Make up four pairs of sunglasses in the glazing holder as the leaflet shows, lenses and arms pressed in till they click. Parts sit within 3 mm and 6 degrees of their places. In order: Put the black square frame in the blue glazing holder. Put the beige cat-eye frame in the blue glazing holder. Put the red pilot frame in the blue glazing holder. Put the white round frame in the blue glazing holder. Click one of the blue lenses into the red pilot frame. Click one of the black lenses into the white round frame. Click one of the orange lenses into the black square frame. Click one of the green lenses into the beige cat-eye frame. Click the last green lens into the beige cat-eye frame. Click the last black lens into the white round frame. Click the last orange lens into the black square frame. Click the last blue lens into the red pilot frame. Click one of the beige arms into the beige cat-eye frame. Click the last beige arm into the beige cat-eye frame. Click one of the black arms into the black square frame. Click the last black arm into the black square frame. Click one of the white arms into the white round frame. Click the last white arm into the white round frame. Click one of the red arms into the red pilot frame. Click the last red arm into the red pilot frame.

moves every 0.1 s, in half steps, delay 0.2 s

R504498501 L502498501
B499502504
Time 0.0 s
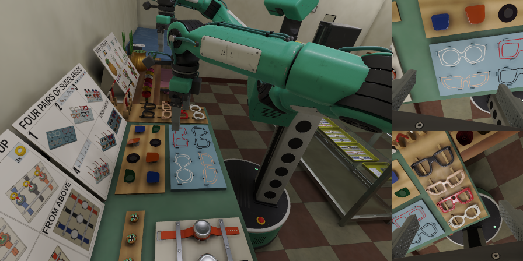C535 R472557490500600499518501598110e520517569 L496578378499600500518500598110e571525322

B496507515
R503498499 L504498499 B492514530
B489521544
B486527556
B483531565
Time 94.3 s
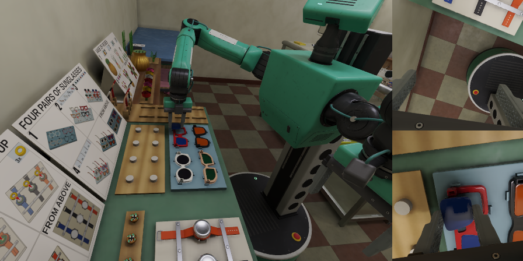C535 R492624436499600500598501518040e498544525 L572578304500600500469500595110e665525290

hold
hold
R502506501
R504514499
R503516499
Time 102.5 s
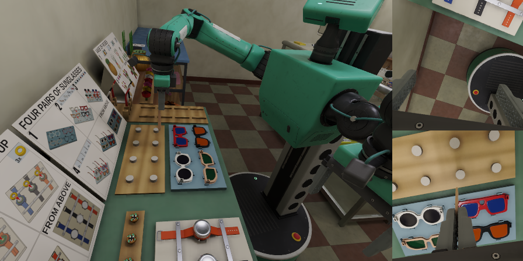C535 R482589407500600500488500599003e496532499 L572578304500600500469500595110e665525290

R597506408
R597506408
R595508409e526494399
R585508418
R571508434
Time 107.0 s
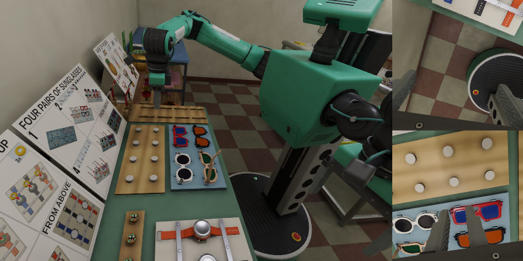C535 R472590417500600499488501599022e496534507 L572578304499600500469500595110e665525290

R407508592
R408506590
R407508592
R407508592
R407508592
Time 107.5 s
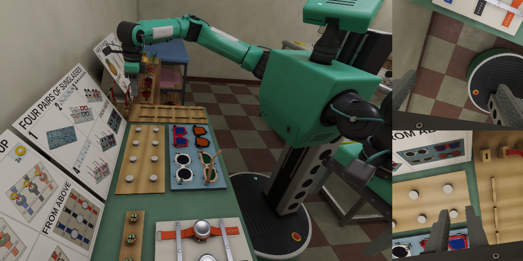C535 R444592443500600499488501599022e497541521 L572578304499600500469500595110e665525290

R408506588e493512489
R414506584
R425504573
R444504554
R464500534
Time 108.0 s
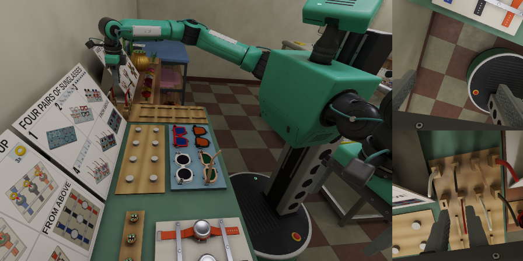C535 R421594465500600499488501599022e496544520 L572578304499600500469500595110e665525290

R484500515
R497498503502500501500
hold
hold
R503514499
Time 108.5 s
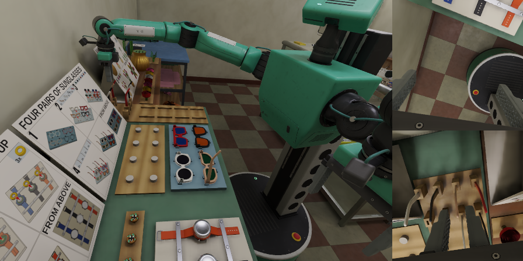C535 R412595473500600499488501599022e495546516 L572578304499600500469500595110e665525290

R504530499
R504544499
R502548501
R502540501
R502526501
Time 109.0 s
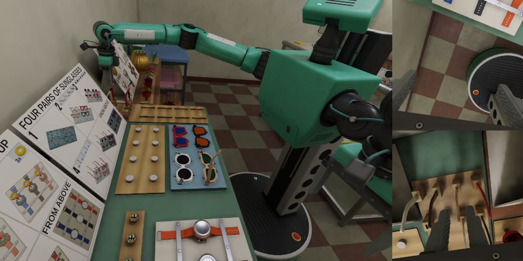C535 R412601473500600500488500599022e495549517 L572578304500600500469500595110e665525290

R504516501
R502508501
hold
hold
R502498501499500502478
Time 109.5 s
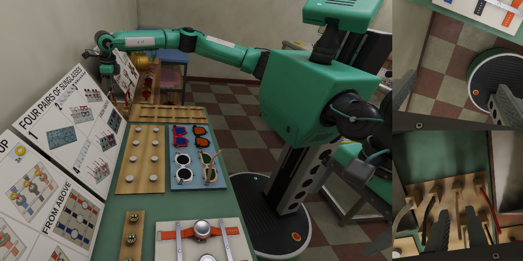C535 R412608473500600500488500599022e494552518 L572578304500600500469500595110e665525290

hold
R503498503500500500500
hold
hold
hold
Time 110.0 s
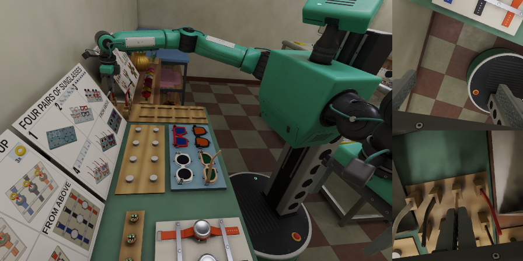C535 R412608473500600500488500599003e494552518 L572578304500600500469500595110e665525290

R502468501
R502434501
R502398501
R502378501
R502376501e507444464
R504390499
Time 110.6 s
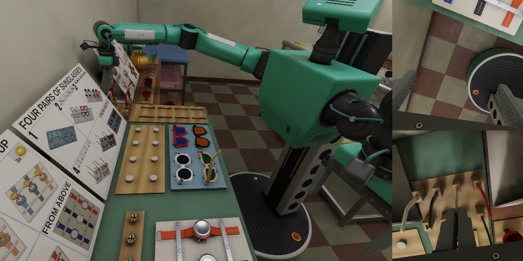C535 R412592473500600500488500599003e495544515 L572578304500600500469500595110e665525290

R514420492
R529452485
R557480465
R586498446
R605510434
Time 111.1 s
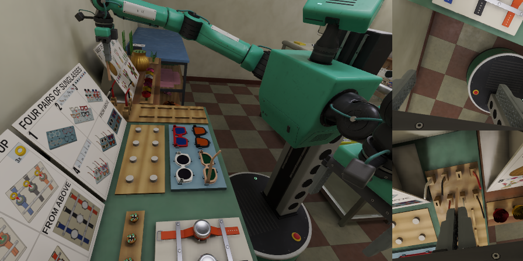C535 R417571470500600500488500599003e498534515 L572578304500600500469500595110e665525290

R613514428
R614518427e511494523
R611522428e507492511
R611526428e502496501
R611526428e498498493
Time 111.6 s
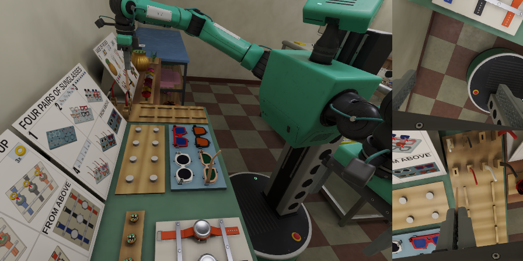C535 R442573453499600501488499599003e501533524 L572578304500600500469500595110e665525290

R613528428e495496483
R613526428e493494472
R611526428e492492463
R612528426e491490454
R611528428
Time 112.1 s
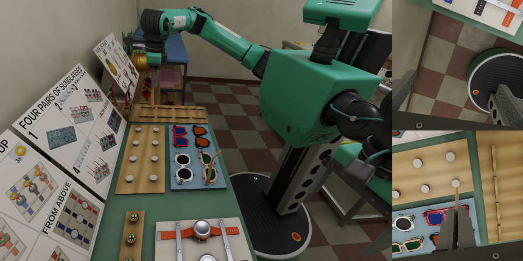C535 R474581432499600501488499599003e501530520 L572578304500600500469500595110e665525290

R611526428
R611526428
R608526431e494490423
R597524439e499488427
R582522449e499494432
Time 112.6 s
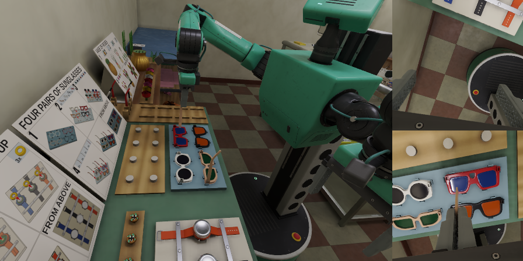C535 R504589412499600501488499599003e498527502 L572578304500600500469500595110e665525290

R554526469e497504454
R526528486498500499500
R510518497
hold
hold
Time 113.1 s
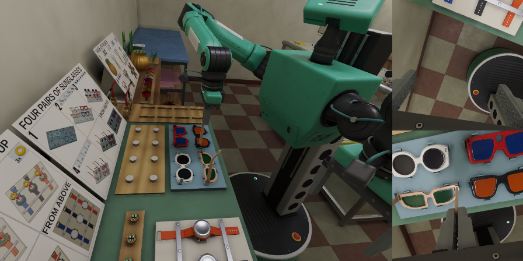C535 R519596402500600500488500599003e498527492 L572578304500600500469500595110e664525290

hold
R505516504
R511534506
R511534506
R505524504
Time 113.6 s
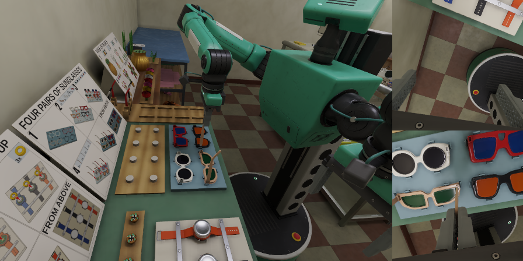C535 R519597402499600500488500599003e498528491 L572578304499600500469500595110e665525290

R501518503
R502516501
R501516503
R501518503
R501520503
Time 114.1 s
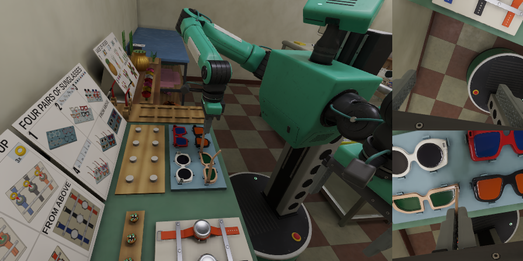C535 R520604402499600500488500599003e496531490 L572578304499600500469500595110e665525290

hold
hold
R499508504
R499500504501500498512
R501498503
hold
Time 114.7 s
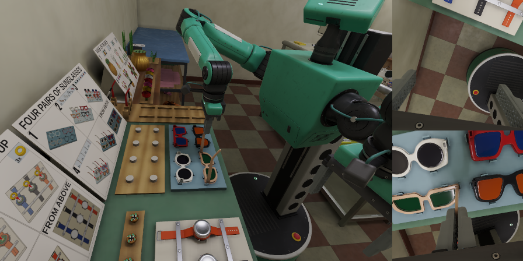C535 R521604402499600500488500599003e496531490 L572578304499600500469500595110e664525290

hold
R501492503
R499472502e505482504
R499450502498500499507e510472508
R497440508
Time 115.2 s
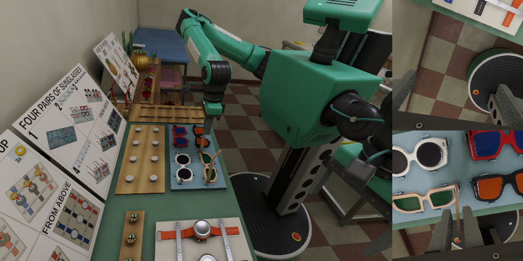C535 R521604402500600500488500599015e496531490 L572578304499600500469500595110e665525290

R488444515
R464462534
R441484557
R421494576
R412496585e505520587
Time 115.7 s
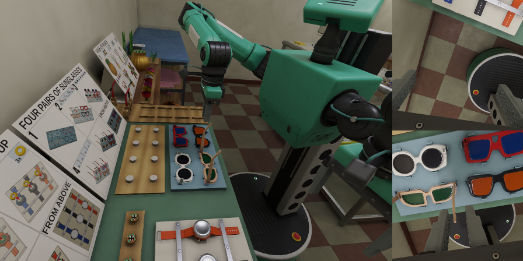C535 R517591405500600500488500599022e498526497 L572578304499600500469500595110e664525290

R409496586e510518584
R409494586e514518579
R408496588e514522573
R408496588e514522567
R408498588e515522559
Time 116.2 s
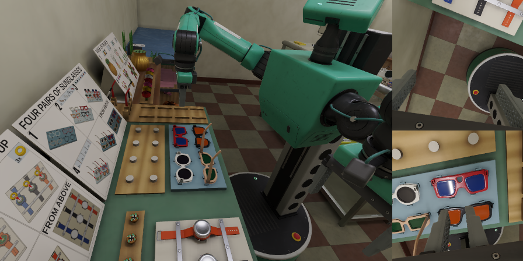C535 R493590427500600499488501599022e500531520 L572578304499600500469500595110e665525290

R408502588e514522550
R408506588e512524543
R407508587e510522536
R407510587e508520526
R409510586
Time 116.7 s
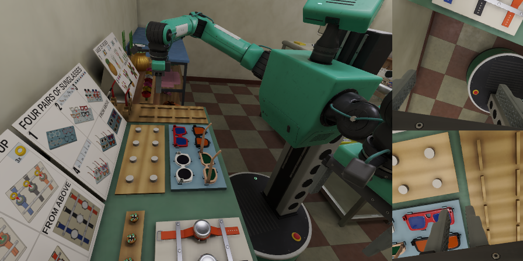C535 R465591453501600499488501599022e505539538 L572578304499600500469500595110e665525290

R409510586501500503500
R409510586
R416508578
R426508569
R446506549e490502486
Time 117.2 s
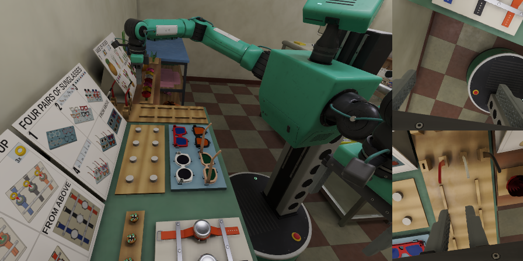C535 R440594476500600499488501599022e506544542 L572578304499600500469500595110e665525290

R466502530
R484498513
R497498503
hold
hold
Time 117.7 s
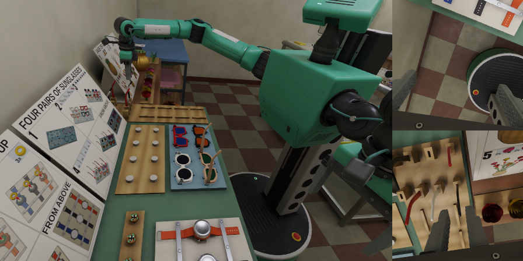C535 R430595486500600499488501599022e505544541 L572578304500600500469500595110e665525290

hold
hold
hold
R503498499
hold
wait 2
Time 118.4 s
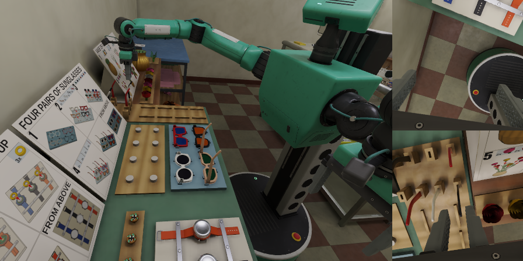C535 R430595485500600499488500599022e505544541 L572578304500600500469500595110e665525290

R501514503
R501530503
R501542503
R501546503
R501538503
R502526501
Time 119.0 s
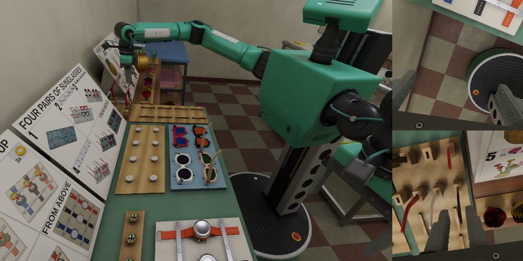C535 R429601485500600500488500599022e505547541 L572578304500600500469500595110e665525290

R502514501
R502508501
hold
hold
R502498501502500501478
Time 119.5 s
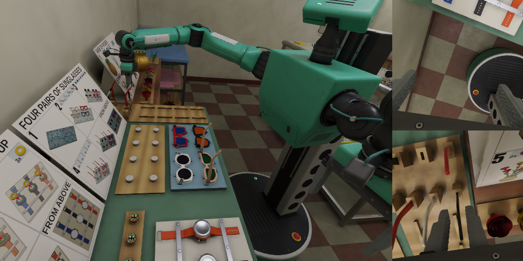C535 R429608485500600500488500599022e504550542 L572578304500600500469500595110e665525290

hold
R502498501500500500500
hold
hold
hold
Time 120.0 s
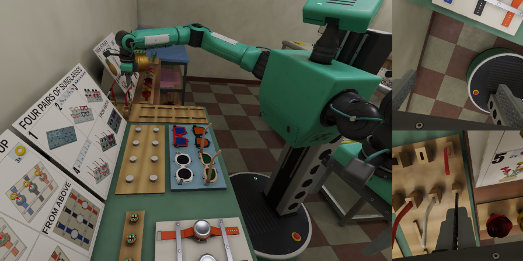C535 R429608486500600500488500599003e504550542 L572578304500600500469500595110e665525290

R502470501
R502436501
R502400501
R502380501e502450482
R503378499e502448477
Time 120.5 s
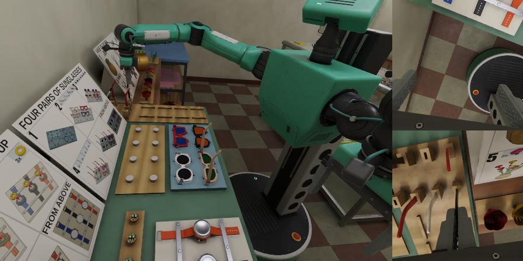C535 R429599486500600500488500599003e504548542 L572578304500600500469500595110e665525290

R503394497e502458477
R515428488e502470484
R532458476
R560484452
R585502431
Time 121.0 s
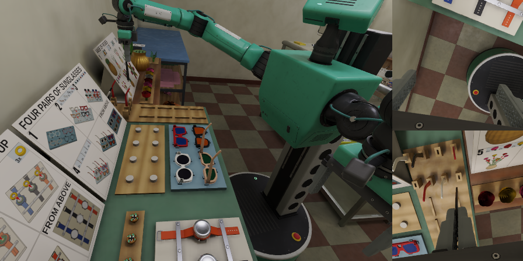C535 R432573484500600500488500599003e506536538 L572578304500600500469500595110e665525290

R597514420
R601520415e501494498
R601526415e497492490
R601526415e492494482
R601526415e488496474
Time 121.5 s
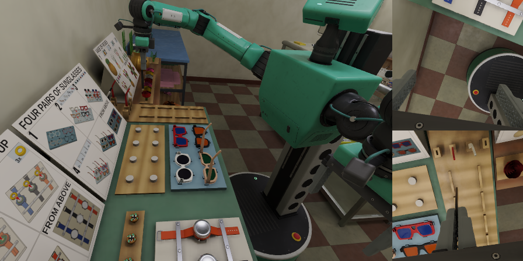C535 R455575464499600501488499599003e507534540 L572578304500600500469500595110e665525290

R602528414e485494465
R602528414e483490458
R601526415e481488448
R603526416e480488439
R603528416e480488431
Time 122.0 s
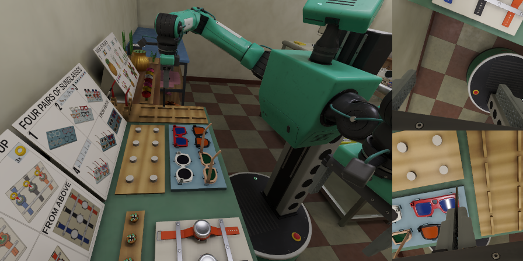C535 R484584439499600501488499599003e504531529 L572578304500600500469500595110e665525290

R601526415e482486421
R598524419e484486415
R588524428e487490419
R573524439e490496428
R548526462e492502452
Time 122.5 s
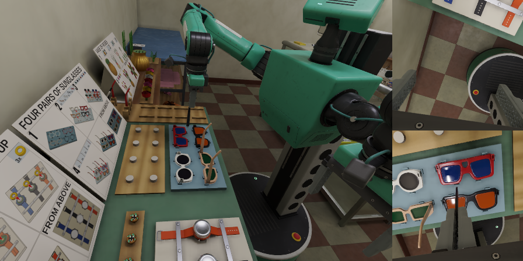C535 R510591417499600501488499599003e499527508 L572578304500600500469500595110e665525290

R523526483
R508518496
R502506501498500499500
hold
hold
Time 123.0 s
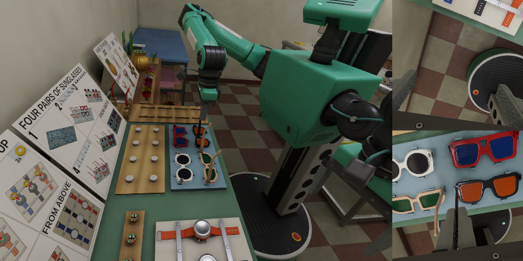C535 R516596411500600501488499599003e498527501 L572578304500600500469500595110e664525290

hold
hold
R501498504
hold
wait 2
R507518505
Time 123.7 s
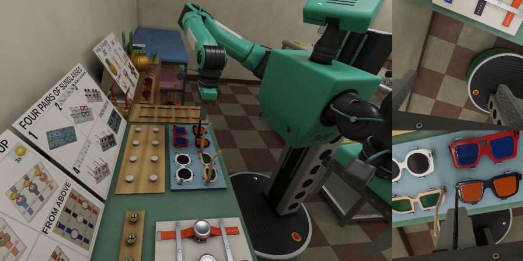C535 R516596411500600500488500599003e498528501 L572578304499600500469500595110e665525290

R512534507
R511534506
R505524504
R501518503
R501516503
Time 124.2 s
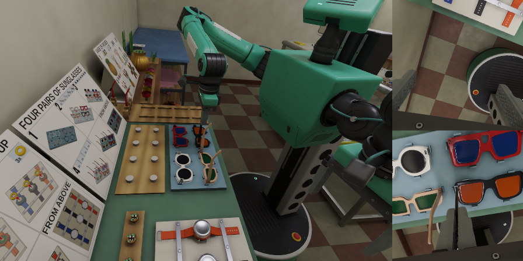C535 R518602412500600500488500599003e497530501 L572578304500600500469500595110e665525290

R501516503
R501520503
R499520504
R499520504
hold
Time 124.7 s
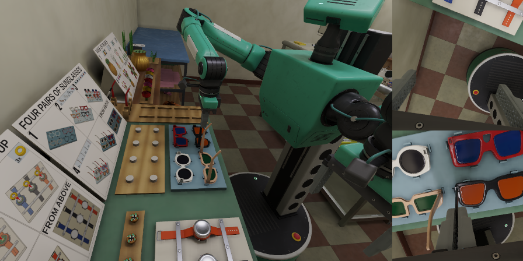C535 R518604411500600500488500599003e496532500 L573578304499600500469500595110e664525290

hold
R501510504
R501500504500500500512
hold
hold
R503496503
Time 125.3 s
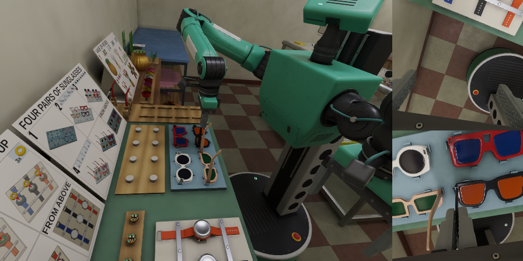C535 R517604412500600500488500599015e496532501 L572578304500600500469500595110e664525290

R501492503e504490495
R499470502
R499446502500500500507
R494438504
R481446512
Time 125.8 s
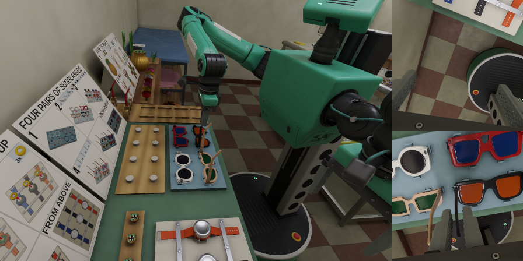C535 R517600412500600500488500599015e497530501 L572578304500600500469500595110e665525290

R450466526
R419484541e503510550
R397496554e502518558
R387496559e503522556
R384496562
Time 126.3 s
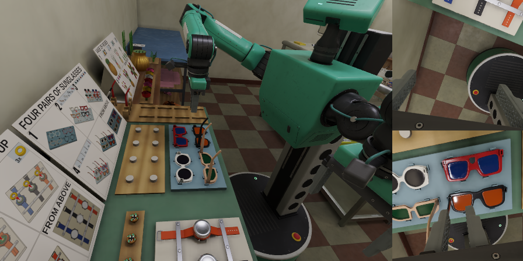C535 R501590419500600500488500599022e499529513 L572578304499600500469500595110e664525290

R383494559
R383496559
R382500561
R382502561501500503500e500514513
R381506559e497512501
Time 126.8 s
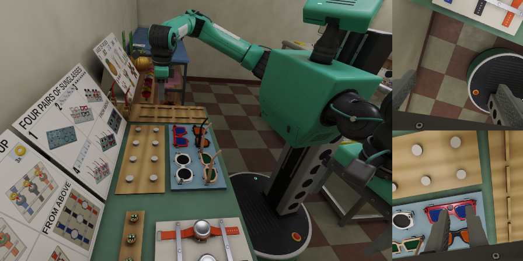C535 R472590434501600500488500599022e500534522 L572578304499600500469500595110e665525290

R381508559
R383510559
R383510559
R383512558
R391510554
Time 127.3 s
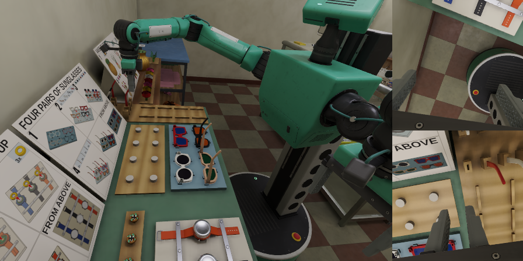C535 R437592451501600500488501599022e498541522 L572578304499600500469500595110e665525290

R404508546
R430504534
R456502522
R479500510
R495498502501500503500
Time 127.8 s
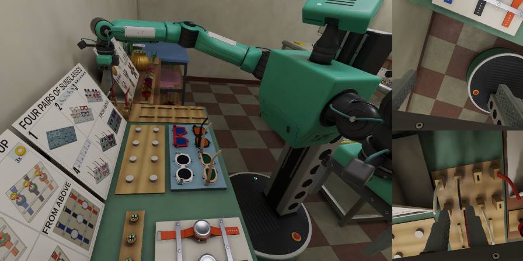C535 R415595462501600499488501599022e494545511 L572578304500600500469500595110e665525290

R500498500
hold
R502502501
R502514501
R502528501
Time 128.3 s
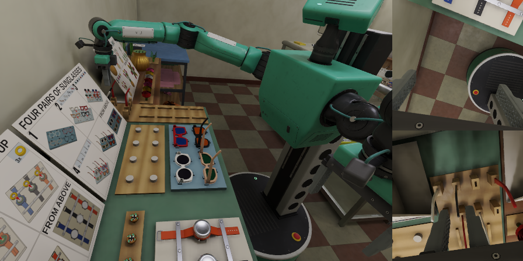C535 R414595462500600500488500599022e494546510 L572578304500600500469500595110e665525290

R501542503
R503550503
R504542501e496514499
R502526501
R502514501
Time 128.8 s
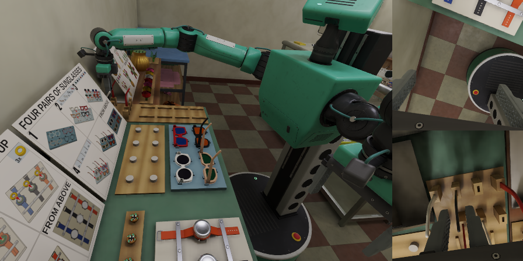C535 R414605463500600500488500599022e493550512 L572578304500600500469500595110e665525290

hold
R501502503
R501500503500500500478
hold
hold
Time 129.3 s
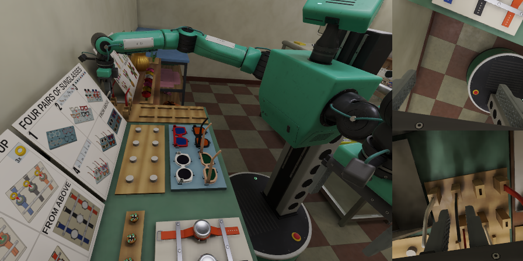C535 R414608462500600500488500599014e493551512 L572578304500600500469500595110e665525290

hold
hold
hold
R502468501
R502434501
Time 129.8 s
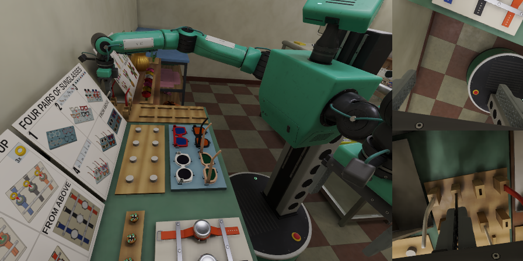C535 R414608462500600500488500599003e493551512 L572578304500600500469500595110e665525290

R502398501
R502378501
R502374501
R504390501
R515422499
